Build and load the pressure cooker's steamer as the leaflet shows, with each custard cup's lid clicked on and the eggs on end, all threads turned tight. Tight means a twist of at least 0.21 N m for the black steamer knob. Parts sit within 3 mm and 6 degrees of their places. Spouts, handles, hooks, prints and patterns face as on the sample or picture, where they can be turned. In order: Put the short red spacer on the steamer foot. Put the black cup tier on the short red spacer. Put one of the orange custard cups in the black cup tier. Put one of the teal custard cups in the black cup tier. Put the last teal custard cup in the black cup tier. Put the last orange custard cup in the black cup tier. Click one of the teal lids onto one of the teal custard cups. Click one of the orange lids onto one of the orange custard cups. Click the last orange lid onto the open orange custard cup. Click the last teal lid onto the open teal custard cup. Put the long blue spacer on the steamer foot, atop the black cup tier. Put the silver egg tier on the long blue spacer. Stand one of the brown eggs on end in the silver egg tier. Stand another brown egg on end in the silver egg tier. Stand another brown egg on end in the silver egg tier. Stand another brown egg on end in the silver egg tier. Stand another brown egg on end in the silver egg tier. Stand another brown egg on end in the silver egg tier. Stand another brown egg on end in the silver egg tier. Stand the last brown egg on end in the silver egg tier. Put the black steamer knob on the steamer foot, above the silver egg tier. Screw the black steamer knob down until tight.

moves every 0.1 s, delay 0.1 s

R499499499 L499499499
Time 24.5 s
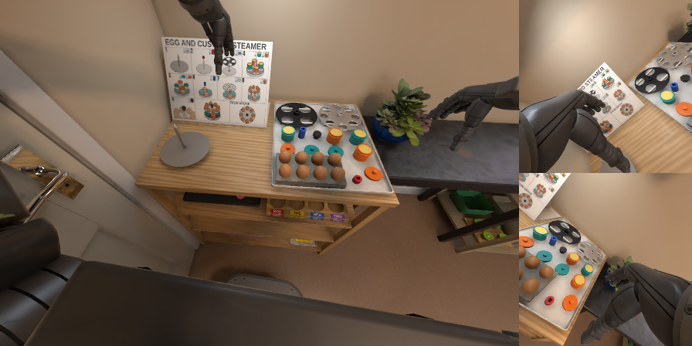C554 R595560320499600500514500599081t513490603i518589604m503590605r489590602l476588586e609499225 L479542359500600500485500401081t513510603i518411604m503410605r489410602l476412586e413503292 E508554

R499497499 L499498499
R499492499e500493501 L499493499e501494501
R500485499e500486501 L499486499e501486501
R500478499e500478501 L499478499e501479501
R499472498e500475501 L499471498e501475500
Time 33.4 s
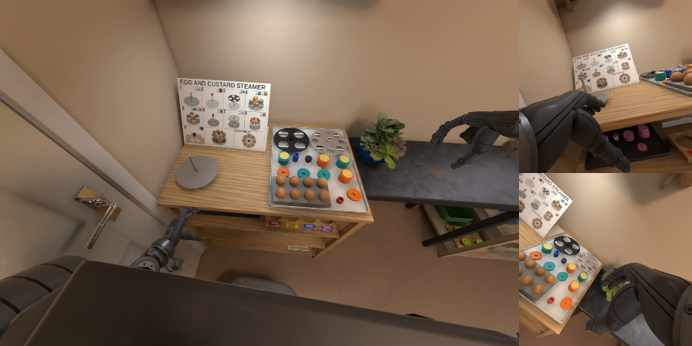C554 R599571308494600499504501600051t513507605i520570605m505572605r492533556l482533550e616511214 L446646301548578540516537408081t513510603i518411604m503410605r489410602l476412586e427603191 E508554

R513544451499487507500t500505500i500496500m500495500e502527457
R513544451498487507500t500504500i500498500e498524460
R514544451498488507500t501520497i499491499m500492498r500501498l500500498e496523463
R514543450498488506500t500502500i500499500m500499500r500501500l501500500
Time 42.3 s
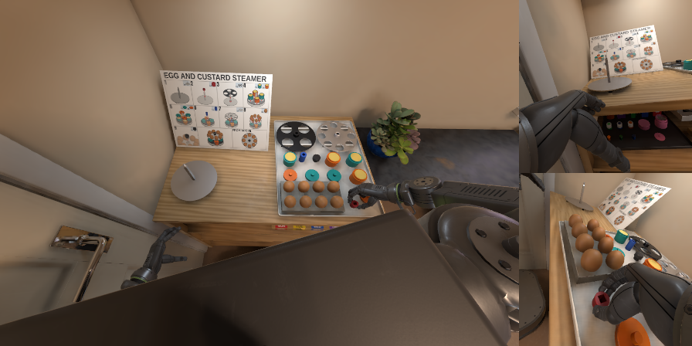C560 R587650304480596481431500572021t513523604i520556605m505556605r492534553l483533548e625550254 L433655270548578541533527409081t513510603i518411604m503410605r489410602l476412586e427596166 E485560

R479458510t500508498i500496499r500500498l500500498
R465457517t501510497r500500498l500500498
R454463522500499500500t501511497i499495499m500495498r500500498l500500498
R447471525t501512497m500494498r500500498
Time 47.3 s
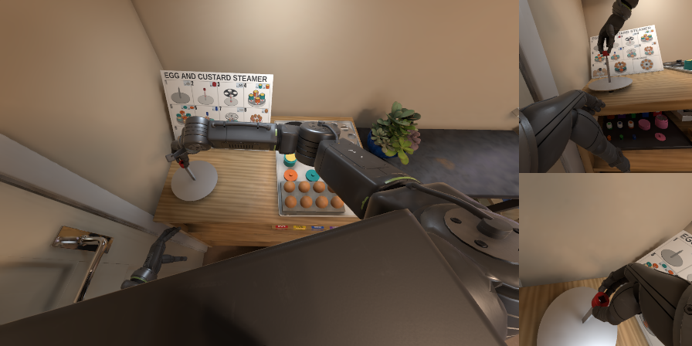C560 R434626330481596481430501572022t513522605i520556605m505556605r492535549l482534545e535584317 L433656270548578540533527409081t513510603i518411604m503410605r489410602l476412586e428596166 E485560

R502523499498500502500r500500501
R502527500496500505500r500500501l501500501
R502529500494500507500e506515493
R502530501494501508500e507515492
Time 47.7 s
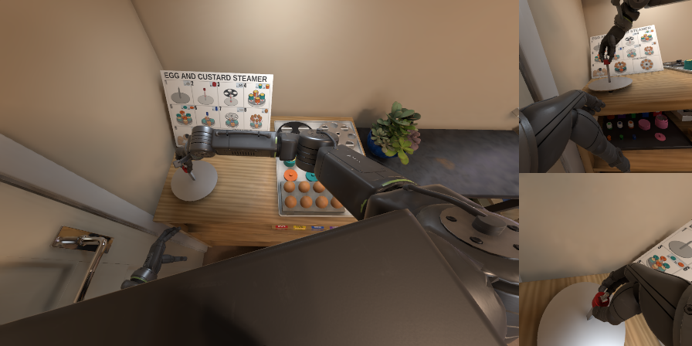C560 R434635330476594476430500572022t513522605i520556605m505556605r492535550l482534546e536589315 L433656270548578540533527409081t513510603i518411604m503410605r489410602l476412586e428596166 E485560

R503531500494500507500
R502531500495500506500
R502529499
R501525499
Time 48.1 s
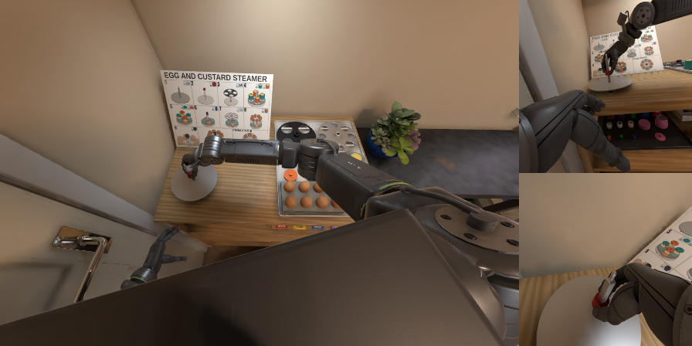C560 R434644330470591471430500572022t513522605i520556605m505556605r492535550l482534546e537593311 L433656270548578540533527409081t513510603i518411604m503410605r489410602l476412586e428596166 E485560

R501518499
R501512499t501504500i499498500
Rt500501500i500499500m500499500
Rt500499500i500501500m500501500
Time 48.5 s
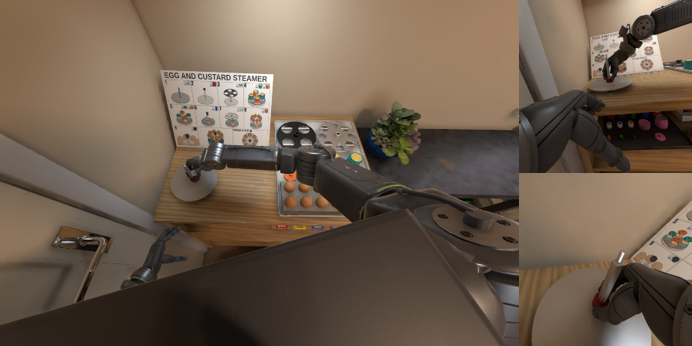C560 R434650330470591471430500572022t513521605i520556605m505556605r492535550l482534546e536595310 L433656270548578540533527409081t513510603i518411604m503410605r489410602l476412586e428596166 E485560

Ri500501500m500502500
Rt500498500i500502500m500502500
R501499500t500497500i500503500m500503500
Rt500494500i500506500m500506500r500500501l500500501
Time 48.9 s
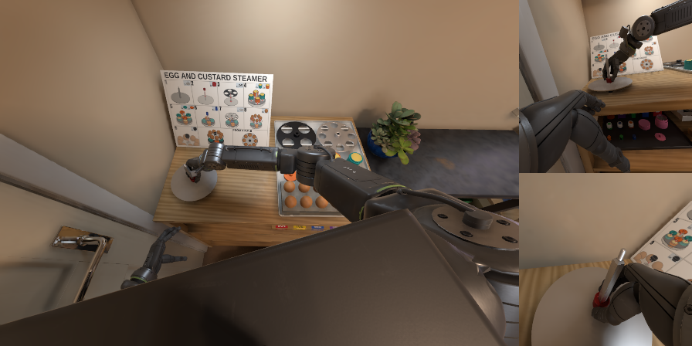C560 R434650330470591471430500572028t513518605i520559605m505560605r492535550l482534546e536595310 L433656270548578540533527409081t513510603i518411604m503410605r489410602l476412586e428596166 E485560

Ri500506500m500506500r500500502
Rl500500501
Rr500500502l500500501
Rl500500501
Rr500500502l500500501
Rl500500501
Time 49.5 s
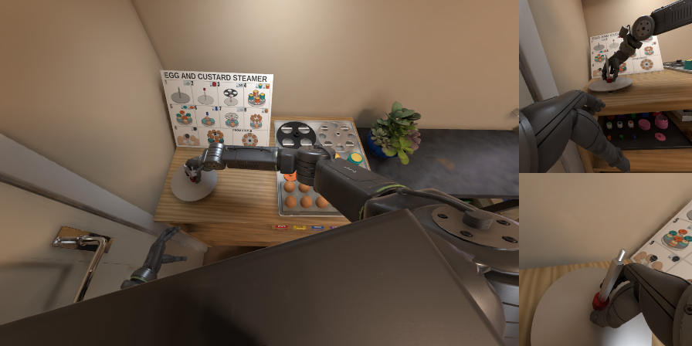C560 R434650330470591471430500572038t513514605i520564605m505565605r492535555l482534549e536595310 L433656270548578540533527409081t513510603i518411604m503410605r489410602l476412586e428596166 E485560

Rl500500501
Rr500499501l500500501
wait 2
R501489499l501499501
R503478500t500499500i500501500m500501500
R513466506
R525461512500501500500i500501500
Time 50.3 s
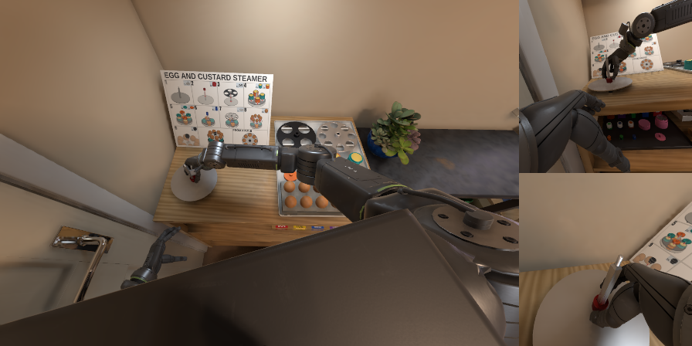C560 R434645330470591471430500572039t513514605i520565605m506565605r492534555l482533550e538594312 L433656270548578540533527409081t513510603i518411604m503410605r489410602l476412586e428596166 E485560

R539465520e539480517
R550472525500501500500
R557479529500501499500
R559483530500501499500
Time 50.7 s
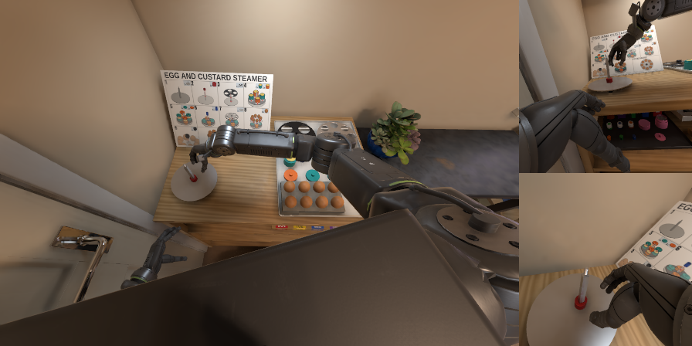C560 R448634338469591472431499573040t513513605i520565605m506566605r492534555l482533550e553587316 L433656270548578540533527409081t513510603i518411604m503410605r489410602l476412586e428596166 E485560

R559484530500501499500
R559485530500501499500
R559485530500501499500
R558485530
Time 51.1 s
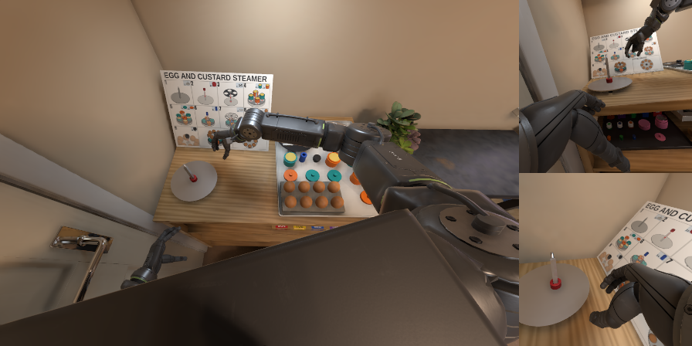C560 R468629348470591472432500574040t513513605i520565605m506566605r492534555l482533550e569582316 L433656270548578540533527409081t513510603i518411604m503410605r489410602l476412586e428596166 E485560

R558485530500501500500e538480495
R558485530501502499500
R558485530
R558485530
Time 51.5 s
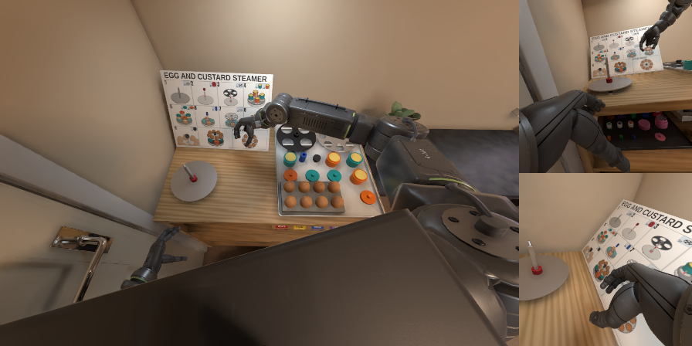C560 R488624359470592474434500575040t513513605i520565605m506566605r492534555l482533550e582576314 L433656270548578540533527409081t513510603i518411604m503410605r489410602l476412586e428596166 E485560

R558487530500501499500
R559489530
R559492530500502499500
R559495530
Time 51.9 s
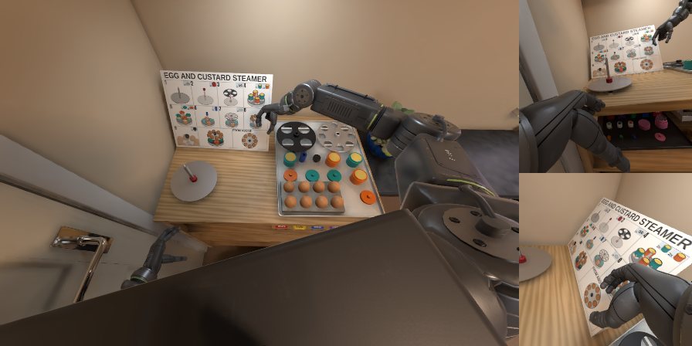C560 R509619370470592474435500576040t513513605i520565605m506566605r492534555l482533550e590572311 L433656270548578540533527409081t513510603i518411604m503410605r489410602l476412586e428596166 E485560

R558500530
R558505530501501499500
R556515529e497501501
R552524526501502499500
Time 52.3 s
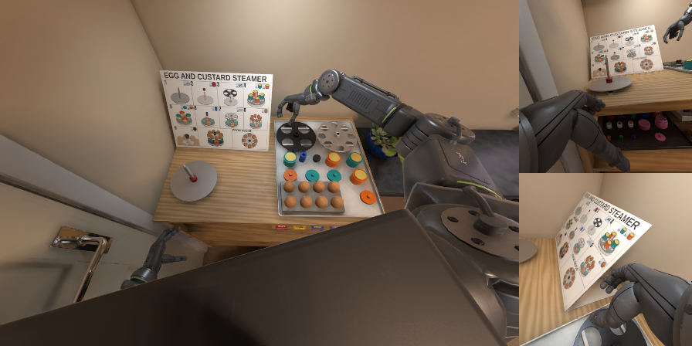C560 R529620381470592475436500577040t513513605i520565605m506566605r492534555l482533550e591572310 L433656270548578540533527409081t513510603i518411604m503410605r489410602l476412586e428596166 E485560

R542533521
R530539515
R517538509 L500500499
R509532504
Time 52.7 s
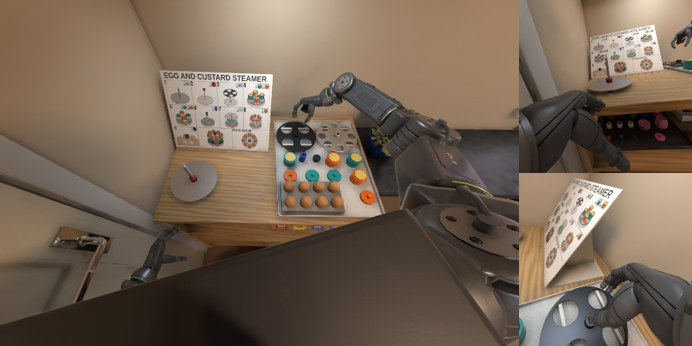C560 R543631389470592476437500578040t513513605i520565605m506566605r492534555l482533550e585577312 L433656270548578540533527409081t513510603i518411604m503410605r489410602l476412586e428596165 E485560

R503522501501500499500
R501514499
hold
hold
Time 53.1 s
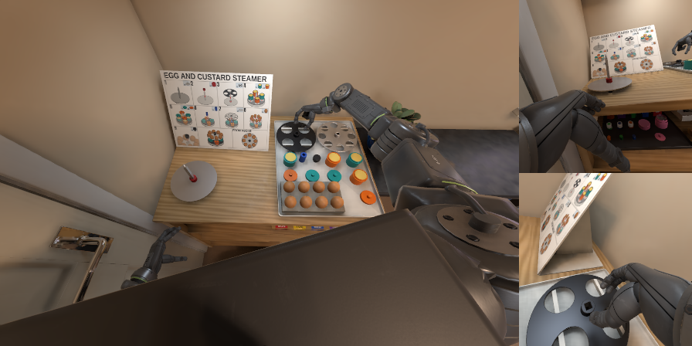C560 R545640390470593476437500578040t513513605i520565605m506566605r492534555l482533550e581579313 L433656270548578540533527409081t513510603i518411604m503410605r489410602l476412586e428596165 E485560

hold
hold
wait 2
R498499499
hold
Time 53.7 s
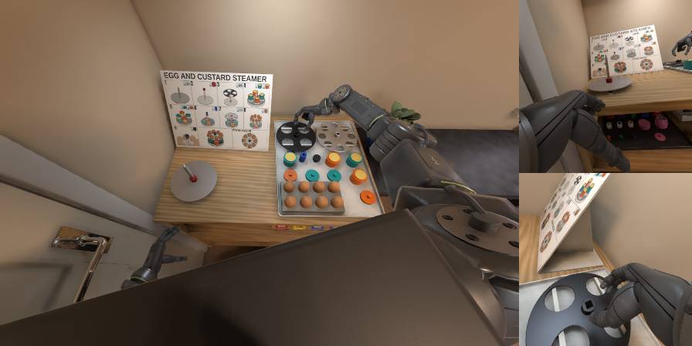C560 R545640390471593476437500578040t513513605i520565605m506566605r492534555l482533550e581579313 L433656270548578540533527409081t513510603i518411604m503410605r489410602l476412586e428596165 E485560

hold
hold
hold
R496505494
R493511489
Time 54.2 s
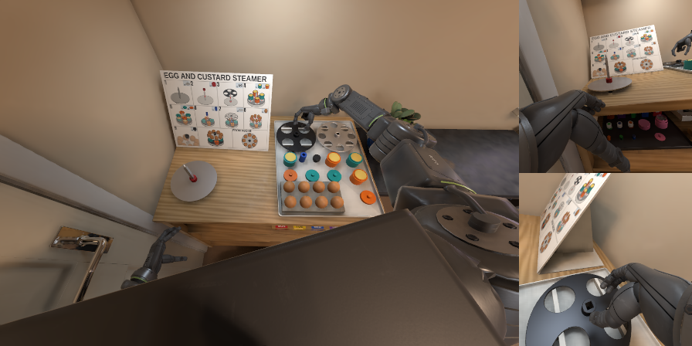C560 R544640389471593476437500578040t513513605i520565605m506566605r492534555l482533550e581580312 L433656270548578540533527409081t513510603i518411604m503410605r489410602l476412586e428596165 E485560

R493517489
R495518492t500504500i500497500m500497500
R497516496t500506500i500495500m500495500
R498511497i500495500m500495500
